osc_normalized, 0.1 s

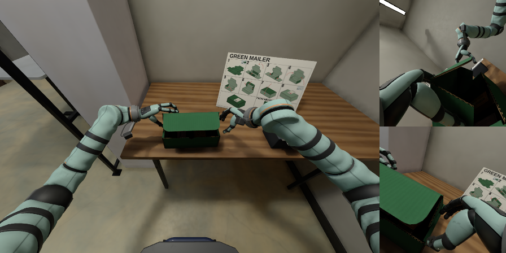R 548 -136 913, 8 42 -90, 99 4 10, 50, tips 13 8 104, 18 71 105, 3 71 105. L 581 84 917, 21 -67 -71, -22 67 -71, 80, tips 15 7 104, 18 -86 105, 3 -85 105. Base. Head 0 34. Camera 200 -1 1280, 68 0 -73, 0 -100 0

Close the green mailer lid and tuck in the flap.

[0.019, -0.038, 0.058, -0.050, -0.064, -0.040, -0.24, 0.000, 0.000, 0.000, -0.004, -0.009, -0.005, 0.000, 0.000, 0.000, 0.005, 0.006, -0.017, -0.045, -0.011, -0.049, -0.88, 0.000, 0.000, 0.000, 0.000, 0.000, 0.000, 0.000, 0.000, 0.000, 0.000, 0.000, 0.000, 0.000, 0.000]
